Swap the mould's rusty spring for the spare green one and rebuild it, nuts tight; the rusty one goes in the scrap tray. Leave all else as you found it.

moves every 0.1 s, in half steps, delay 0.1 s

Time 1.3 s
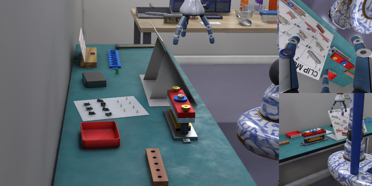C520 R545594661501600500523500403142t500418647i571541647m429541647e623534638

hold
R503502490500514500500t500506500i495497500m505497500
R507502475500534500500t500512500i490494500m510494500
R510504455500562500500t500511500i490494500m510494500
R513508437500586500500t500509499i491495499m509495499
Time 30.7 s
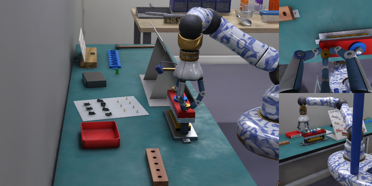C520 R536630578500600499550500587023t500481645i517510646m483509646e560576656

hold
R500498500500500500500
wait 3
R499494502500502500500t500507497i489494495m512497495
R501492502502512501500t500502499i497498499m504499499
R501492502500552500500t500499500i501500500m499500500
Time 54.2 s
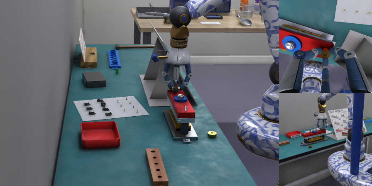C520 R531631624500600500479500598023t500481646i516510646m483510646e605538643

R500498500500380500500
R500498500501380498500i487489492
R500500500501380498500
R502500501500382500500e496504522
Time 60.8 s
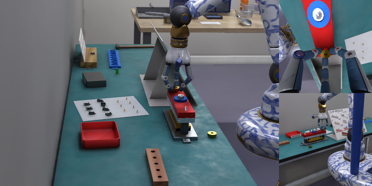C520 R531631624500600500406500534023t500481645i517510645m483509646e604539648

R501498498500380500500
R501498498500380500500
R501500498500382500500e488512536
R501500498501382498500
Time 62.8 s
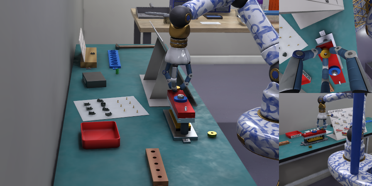C520 R531630624500600500563500422026t500478645i519510645m482510646e593553675

R502500501500604500500i501501500
R500498500500616500500e523466452
R500498500500618500500t500501500
R500500500498618499500
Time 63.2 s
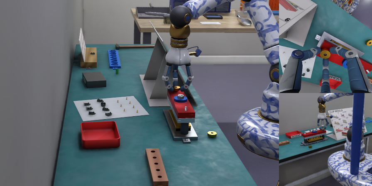C520 R531630624500600501484501401029t500477645i520511646m481511646e598546665

R500500500499618502500
R500498500499620502500e516480457
R500498500498620499500
R499500502498618499500
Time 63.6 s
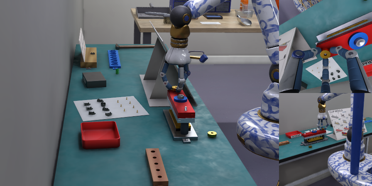C520 R531630624500600500413500450028t500478645i520511646m481511646e602541655

R500500500500618500500m500499500
R500498500500620500500t500499500m499500500
R500498500499620502500e506494477
R500500500499618502500
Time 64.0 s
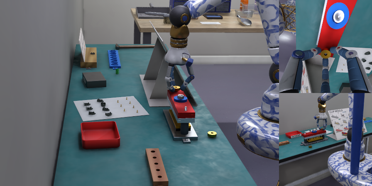C520 R531630624500600500407500537029t500478646i520511646m480511646e604539648

R500500500498618499500i501501500m499501500
R500500500498618499500t500499500
R500500500500620500500t500498501i501501501
R500498500500620500500i501501501m499501501
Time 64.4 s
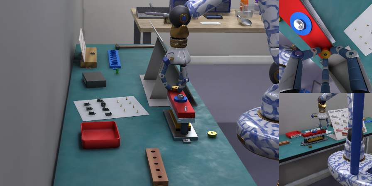C520 R531630624500600500471500596031t500477646i521512646m480512646e605538644

R500498500499618502500m499501501e505498491
R500500500500620500500t500499500i501501500
R500500500500618500500t500499500m499500500
R500500500500620500500
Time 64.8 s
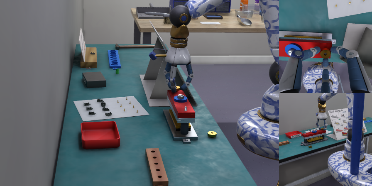C520 R531630624500600500565500576034t500475646i522513646m478513647e605538642

R502500501499610502500
R500498500499568502500
R500498500500526500500
hold
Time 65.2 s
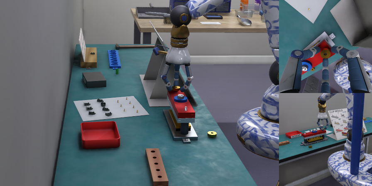C520 R531630624500600500591500542035t500475646i522513646m478512647e606537640

hold
R500500500500498500500t500502500i498499500m503499500
R500500500500492500500t500505500i496498500m505498500
R500500500500476500500
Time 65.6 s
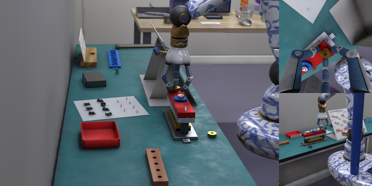C520 R531630624500600500590500545031t500477646i521512646m480512647e606537640

R500500500500456500500t500501500i499500500m501499500
R500500500500424500500t500503499i496497498m505497498
R500500500500394500500t500508496i490494495m511494494e496502515
R500500500500384500500t500513494i485491492m516491491
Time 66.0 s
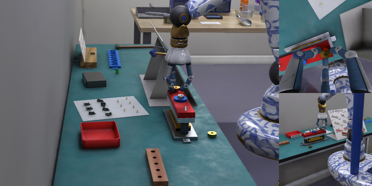C520 R531630624500600500554500584025t500480646i518511646m482509646e605538642

R499498502502380501500t500510495
R500498500502380501500
R500498500500380500500m516494493
R500498500501380498500t500509496i487491493e494504521
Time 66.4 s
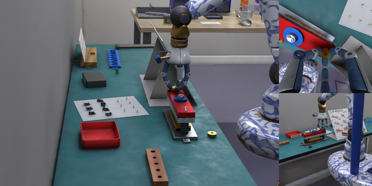C520 R531630624500600500458500591023t500481645i517511645m482508646e605538644

R498498499500380500500m516495493
R498498499500380500500
R500498500502380501500
R500498500502380501500e493506525
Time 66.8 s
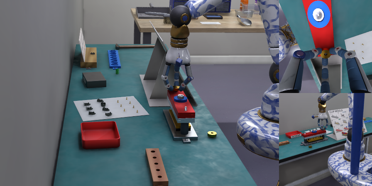C520 R531630624500600500406499534023t500481645i517510645m483508646e604539648

R501498498501382498500
R501498498501382498500
R501498498500380500500e491512535
R501500498500380500500
